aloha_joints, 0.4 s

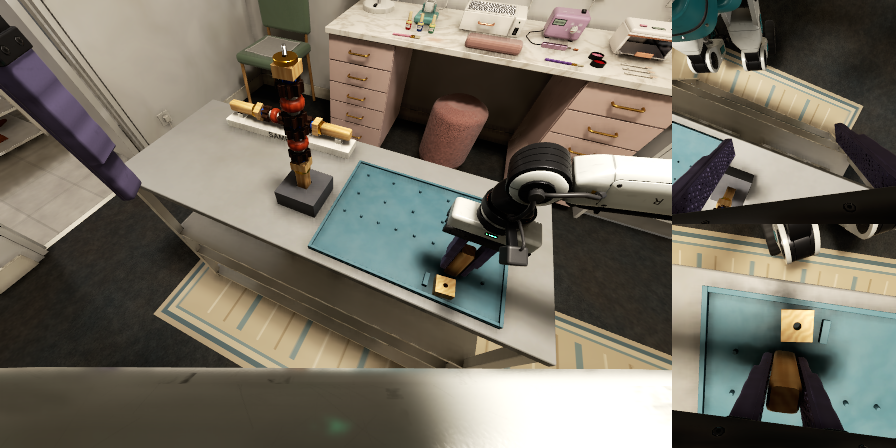R joints 90 60 -108 122 -100 75 -91, 369 -249 778, 0 0 -100, 43 90 0, 30. L joints 145 63 -106 121 128 -106 66, 300 270 1084, 0 0 -100, -11 99 0, 128. Torso joints 299. Camera 142 0 1256, 57 0 -82, 0 -100 0
[2.529, 1.105, -1.845, 2.120, 2.241, -1.850, 1.158, 1.00, 1.570, 1.042, -1.879, 2.131, -1.738, 1.310, -1.590, 0.24, 0.299]

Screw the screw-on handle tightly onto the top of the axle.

[2.529, 1.105, -1.845, 2.120, 2.241, -1.850, 1.158, 1.00, 1.583, 1.047, -1.869, 2.138, -1.723, 1.325, -1.591, 0.00, 0.299]
